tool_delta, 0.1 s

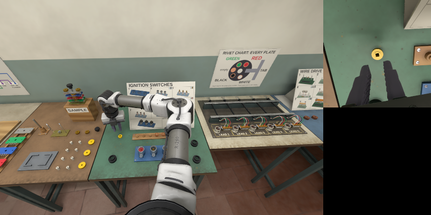R -257 604 495, 0 100 0, 98 0 22, 21. Base. Camera 683, 0 66 75, 100 0 0

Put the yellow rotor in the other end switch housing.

R500501529500500488500 B500500500
